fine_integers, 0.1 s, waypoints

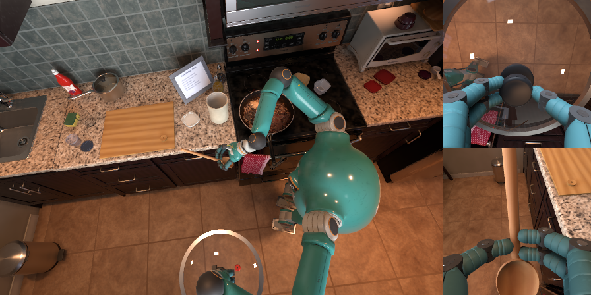R 526 56 192, 70 28 -65, 36 -93 0, 5, tips 0 -13 129, 12 9 130, -12 9 130. L 377 500 243, -1 -1 -100, 93 37 -1, 33, tips 0 26 145, 12 -24 146, -12 -25 146. Base. Camera 325 397 1124, 19 -39 -90, -95 -29 -8
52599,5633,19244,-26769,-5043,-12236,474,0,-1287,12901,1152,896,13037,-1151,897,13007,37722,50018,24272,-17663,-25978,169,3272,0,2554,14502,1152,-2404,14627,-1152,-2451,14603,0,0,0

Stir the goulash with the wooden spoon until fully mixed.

52794,5841,19294,-26694,-5056,-12302,0,0,434,11680,1152,-567,12147,-1152,-515,12090,37728,49828,24570,-17671,-25983,168,1856,0,-395,13276,1152,-45,13734,-1152,95,13537,5,-19,6
